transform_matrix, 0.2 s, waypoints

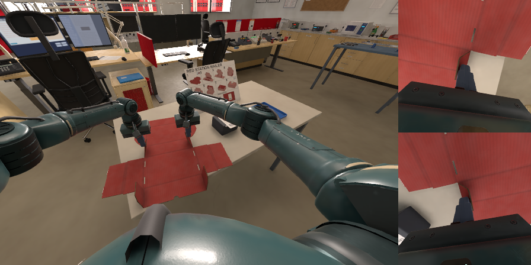R 599 -106 76, 0 -1 -100, 1 100 -1, 0. L 599 121 72, 0 -1 -100, 1 100 -1, 0. Base. Head -16 43. Camera 109 -23 549, 70 -20 -68, -27 -96 0
right matrix: -1.000 0.008 0.004 0.599 0.008 1.000 -0.006 -0.106 -0.004 -0.006 -1.000 0.076; gripper: 0.000
left matrix: -1.000 0.013 0.002 0.599 0.013 1.000 -0.005 0.121 -0.002 -0.005 -1.000 0.072; gripper: 0.000
base: 0.000 0.000 0.000
head: -0.278 0.750

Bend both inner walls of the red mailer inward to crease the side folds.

right matrix: -1.000 0.009 0.001 0.587 0.009 1.000 -0.006 -0.136 -0.001 -0.006 -1.000 0.100
left matrix: -1.000 0.011 -0.001 0.588 0.011 1.000 -0.005 0.152 0.001 -0.005 -1.000 0.097
head: -0.276 0.750
